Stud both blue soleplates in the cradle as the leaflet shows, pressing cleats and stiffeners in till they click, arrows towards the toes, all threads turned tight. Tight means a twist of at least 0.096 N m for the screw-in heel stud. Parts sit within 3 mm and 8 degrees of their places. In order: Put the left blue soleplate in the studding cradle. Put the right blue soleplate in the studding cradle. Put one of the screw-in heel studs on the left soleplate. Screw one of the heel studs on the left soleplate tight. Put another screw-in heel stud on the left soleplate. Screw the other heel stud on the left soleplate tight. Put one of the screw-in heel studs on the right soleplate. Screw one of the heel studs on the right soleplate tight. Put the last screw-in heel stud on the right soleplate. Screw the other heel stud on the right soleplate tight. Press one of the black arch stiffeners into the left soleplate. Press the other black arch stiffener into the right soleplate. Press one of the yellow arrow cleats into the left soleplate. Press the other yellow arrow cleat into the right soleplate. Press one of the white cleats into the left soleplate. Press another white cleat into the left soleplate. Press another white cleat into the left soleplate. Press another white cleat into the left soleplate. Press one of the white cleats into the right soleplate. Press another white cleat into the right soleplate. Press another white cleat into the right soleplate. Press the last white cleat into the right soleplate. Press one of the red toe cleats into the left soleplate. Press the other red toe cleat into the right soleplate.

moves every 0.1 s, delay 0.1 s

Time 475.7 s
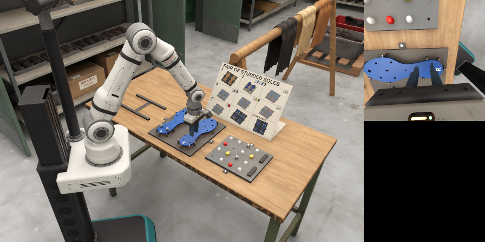C536 R521739546500600501455500411029e466608526

R564502463499449499500
R564502463499449499500
R563503464499449499500
R558503466499448499500
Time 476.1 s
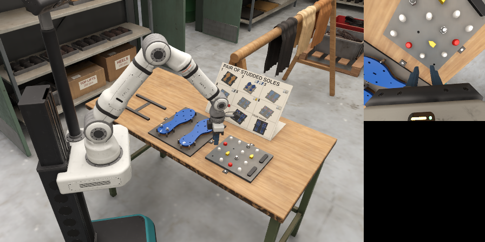C536 R546740531500600501523501403029e480617519

R551504470499450499500
R540509477499459499500
R528514484499471499500
R515514492499485499500
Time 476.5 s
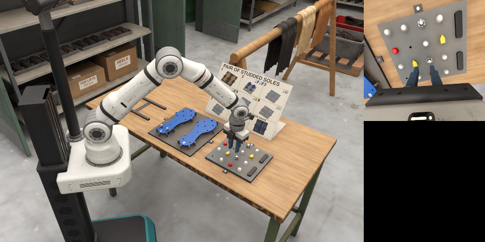C536 R563744521500600500572500431029e490627514

R506510497
R501505500
R500502500500500500500
hold
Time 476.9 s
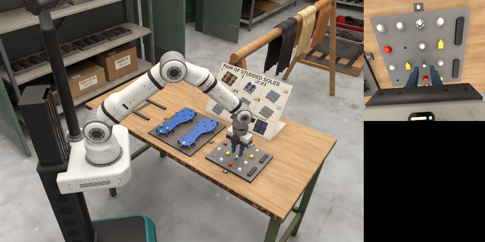C536 R565746520500600500576500435029e492629514

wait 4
R500506501
R500512501
R500516501
R501514500
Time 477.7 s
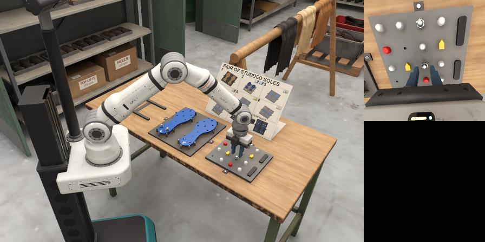C536 R565750520500600500576500435029e493631514

R500511500
R500508500
hold
hold
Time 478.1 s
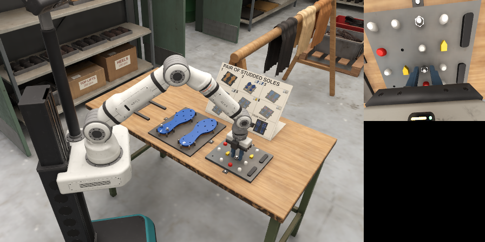C536 R565754520500600500576500435029e495633515

hold
R500500500500500500472
hold
hold
hold
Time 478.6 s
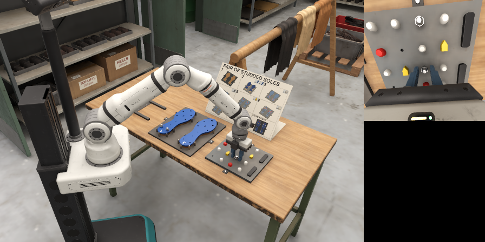C536 R565754520500600500576500435022e495633515

hold
hold
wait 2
R500495500
R500490500500498500500
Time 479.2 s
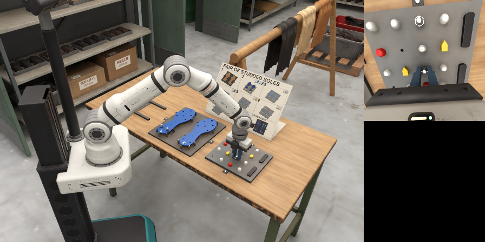C536 R565754520500600500576500435016e495633515

R499481500500488500500
R497475501500475500500
R489469505500462500500
R478467510500454500500
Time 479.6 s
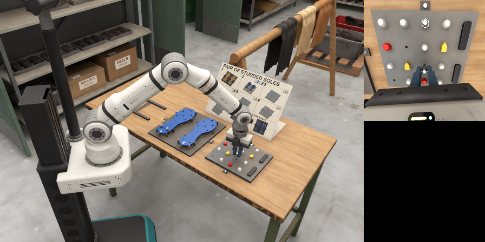C536 R564746521500600500588500453016e490627515

R464475518500450500500
R452485524499449500500
R445494527499449500500
R444496527500449500500
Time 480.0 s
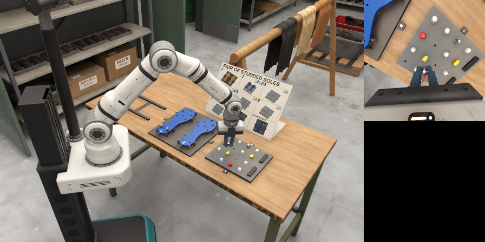C536 R552738527500600500599500512016e481618517

R444498527500449501500
R445498528500449501500
R445498528500449500500
R445497527500449500500
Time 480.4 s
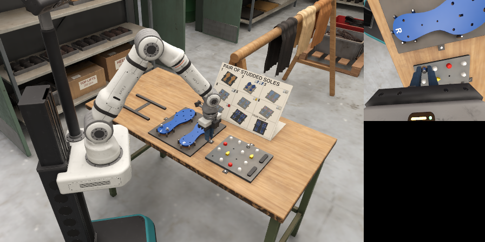C536 R530736538500600500567500574016e468609522

R449498525500449500500
R455499522500451501500
R464503518500460501500
R473506513500471501500
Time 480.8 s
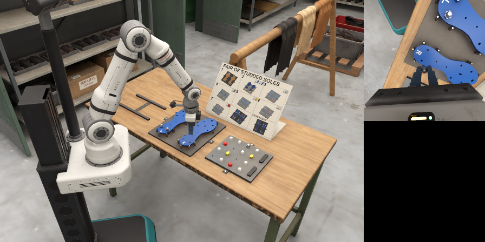C536 R507736550500600500496500600016e455602527

R485508508500485500500
R494507503
R499504501
R500501500
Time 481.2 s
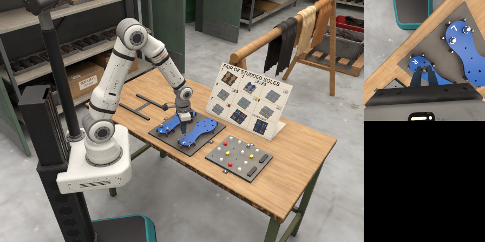C536 R502739553500600500477500597016e455603529

R500499500500500500500
hold
R500500500
hold
hold
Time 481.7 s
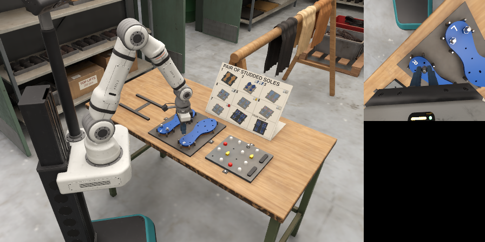C536 R502739553500600500477500597016e455603529

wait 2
R500506500
R500512500
R500516500
R500515500
